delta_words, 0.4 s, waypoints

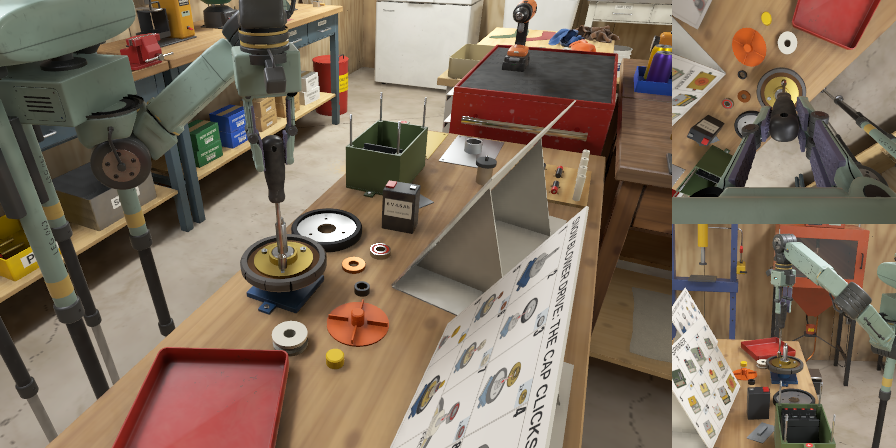R -97 284 663, -1 100 1, -97 -1 -26, 31. Base. Camera 570, -1 53 85, 100 2 0

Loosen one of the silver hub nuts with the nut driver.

R left 2 down 3 away 1 ccw 52 close 9 B500500500
